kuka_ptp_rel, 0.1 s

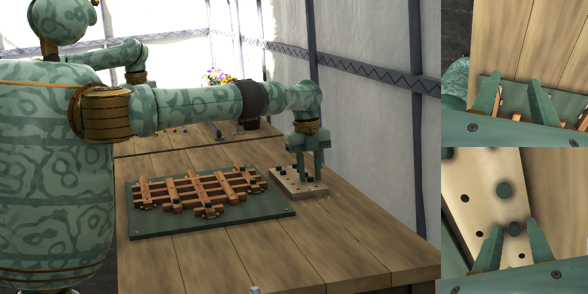R joints 99 17 -101 40 -111 95 -65, 677 -225 24, 0 0 -100, 86 -52 0, 31. L joints 111 55 -90 99 136 -118 -38, 523 303 158, 0 0 -100, 85 -53 0, 37. Torso joints 236. Base. Camera -567 -1386 515, 62 75 -23, 75 -65 -10

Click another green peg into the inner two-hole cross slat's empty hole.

R: PTP_REL {A1 -0.02, A2 0.07, A3 0.01, A4 0.14, A5 -0.02, A6 -0.04, A7 0.09}
R: GRIP(25.5)
